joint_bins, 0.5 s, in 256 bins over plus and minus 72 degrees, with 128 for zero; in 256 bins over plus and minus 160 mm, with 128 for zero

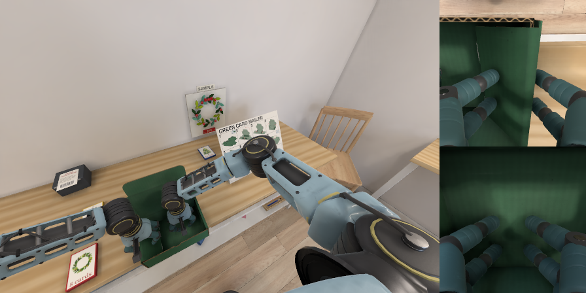R joints 79 15 -113 87 78 -64 -12, 438 -28 819, 3 0 -100, 3 100 0, 27, tips 19 -22 132, 19 21 131, -19 20 131, -19 -21 131. L joints 86 34 -115 106 74 -63 -14, 424 106 857, 7 -1 -100, 3 100 -1, 33, tips 19 27 131, 19 -22 130, -19 -27 131, -19 27 131. Torso joints 751. Base. Camera 128 -40 1461, 68 -36 -64, -47 -88 0

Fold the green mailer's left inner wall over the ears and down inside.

128 128 128 128 128 128 128 55 127 129 127 128 128 128 128 128 128 128 128 128 125 127 127 126 126 130 128 82 128 128 128 128 125 129 128 128 128 128 128 128 128 128 128 128
